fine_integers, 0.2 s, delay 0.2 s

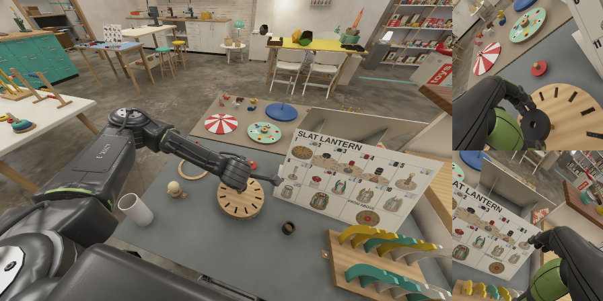R 351 -342 1196, 1 0 -100, 97 -25 1, 96, tips 15 -12 123, 21 106 124, 4 106 125, -13 107 122, -28 104 102. L 415 62 915, -1 1 -100, -100 -10 1, 43, tips 15 -8 124, 24 -67 126, 6 -66 125, -10 -43 56, -22 -42 51. Base. Head 17 46. Camera 99 22 1411, 67 21 -72, 30 -96 0
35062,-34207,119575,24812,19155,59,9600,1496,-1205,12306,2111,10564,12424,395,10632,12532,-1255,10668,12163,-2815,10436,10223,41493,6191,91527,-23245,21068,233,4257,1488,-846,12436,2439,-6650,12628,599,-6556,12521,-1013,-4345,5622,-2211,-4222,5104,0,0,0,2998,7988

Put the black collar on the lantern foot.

35080,-34209,119562,24808,19150,62,9600,1492,-1200,12307,2113,10562,12425,393,10631,12533,-1256,10666,12164,-2816,10434,10224,41930,5872,90698,-23246,21068,246,2733,1587,-2237,12331,2323,-5924,12461,587,-6020,12338,-1023,-4369,5613,-2176,-4227,5106,7,-7,-1,2976,7994
